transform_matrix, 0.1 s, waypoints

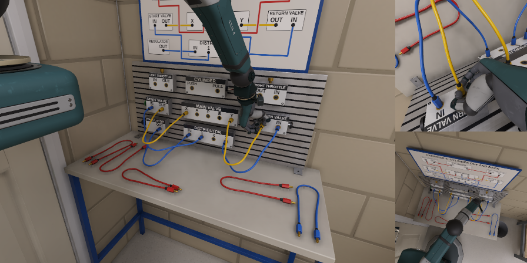R 717 -265 167, 57 -65 -51, -2 61 -80, 5, tips 18 30 106, 18 57 108, 6 43 74. Camera -59 -391 466, 81 43 -39, 47 -88 2
matrix: -0.823 -0.023 0.567 0.717 -0.463 0.605 -0.647 -0.265 -0.328 -0.796 -0.509 0.167; gripper: 0.005; thumb: 0.018 0.030 0.106; index: 0.018 0.057 0.108; middle: 0.006 0.043 0.074

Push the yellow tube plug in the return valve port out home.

matrix: -0.817 -0.029 0.576 0.717 -0.474 0.603 -0.642 -0.265 -0.329 -0.797 -0.506 0.167; gripper: 0.000; thumb: 0.020 0.051 0.095; index: 0.023 0.040 0.096; middle: 0.006 0.043 0.071
